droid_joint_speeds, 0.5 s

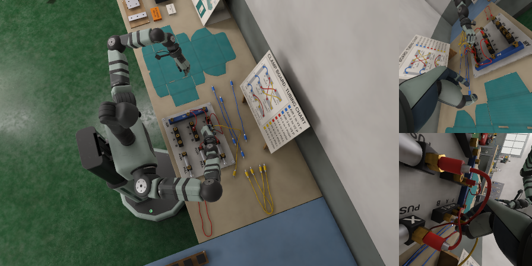R joints 119 29 35 121 -14 4 -145, 454 14 882, 66 37 -66, -48 88 1, 3, tips 13 28 104, 13 50 105, 6 37 55, -8 35 49. L joints 157 76 44 107 71 -38 -113, 403 331 997, -1 0 -100, -45 89 1, 13, tips 13 -22 104, 13 -58 105, 6 -37 62, -8 -33 56. Torso joints 658. Base. Camera 254 -524 2408, 8 33 -94, 94 -33 -4

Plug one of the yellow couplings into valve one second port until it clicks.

[0.00, 0.00, 0.00, 0.01, 0.00, 0.02, 0.01, 1.00, 0.001, 0.007, -0.002, 0.002, -0.007, -0.002, 0.000, 0.000, 0.000, 0.000, 0.000, 0.000, 0.00, 0.00, 0.00, 0.00, 0.00, 0.00, 0.00, 0.85, 0.000, 0.000, 0.000, 0.000, 0.000, 0.000, 0.000, 0.000, 0.000, 0.000, 0.000, 0.000, 0.000, 0.000, 0.000, 0.000]
